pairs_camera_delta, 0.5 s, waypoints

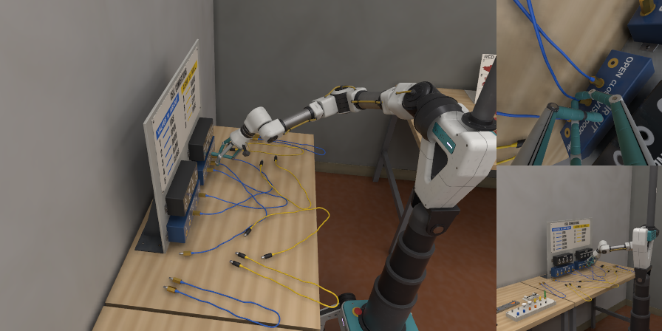R -135 -13 1655, -62 58 54, -78 -54 -31, 27, tips 0 41 169, 7 -7 196, -7 -7 196. Base. Camera 1052, 3 -79 -61

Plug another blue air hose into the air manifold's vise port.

position x=-8 y=-3 z=-1 rotation rx=+0.0 ry=-1.0 rz=+1.2 grip=-13 thumb thumb_x=+0 thumb_y=+0 thumb_z=+0 index index_x=-13 index_y=+12 index_z=+0 middle middle_x=+12 middle_y=+13 middle_z=+1 | base forward=+0 left=+0 turn_left=+0.0
